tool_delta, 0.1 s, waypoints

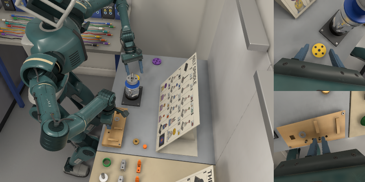R -119 1055 693, -1 100 0, -12 0 -99, 15. L 3 1057 1046, 20 87 -46, -92 0 -39, 68. Base. Camera 1103, 1 76 65, 100 -1 0

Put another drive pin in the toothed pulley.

R500501512500500499500 L500500500500500500500 B499500500
